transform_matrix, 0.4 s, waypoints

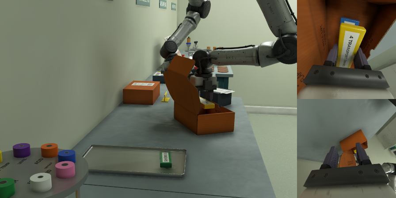R 33 -252 132, -4 59 -81, -92 28 25, 50. L 41 25 98, 0 0 -100, -100 2 0, 44. Base. Camera 683 1263 432, -31 -92 -23, -95 32 0
right matrix: -0.379 -0.925 -0.042 0.033 -0.759 0.284 0.586 -0.252 -0.530 0.254 -0.809 0.132; gripper: 0.050
left matrix: -0.021 -1.000 0.002 0.041 -1.000 0.021 0.000 0.025 0.000 -0.002 -1.000 0.098; gripper: 0.044
base: 0.000 0.000 0.000

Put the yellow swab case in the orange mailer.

right matrix: -0.382 -0.923 -0.043 0.033 -0.758 0.286 0.586 -0.252 -0.529 0.256 -0.809 0.132
left matrix: -0.021 -1.000 0.003 0.041 -1.000 0.021 0.002 0.025 -0.002 -0.003 -1.000 0.063; gripper: 0.041
